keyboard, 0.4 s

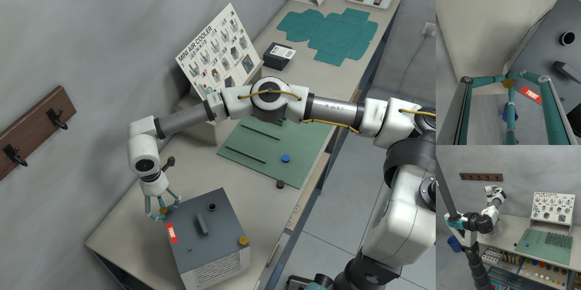R -241 999 551, 0 100 0, 43 -1 -90, 19, tips 0 -15 198, 13 -2 197, -10 15 198. Base. Camera 1217, -5 78 63, 100 7 0

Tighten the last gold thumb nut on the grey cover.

> r1 q23 z4 thumb -1 -11 2 index 14 0 3 middle -13 16 5
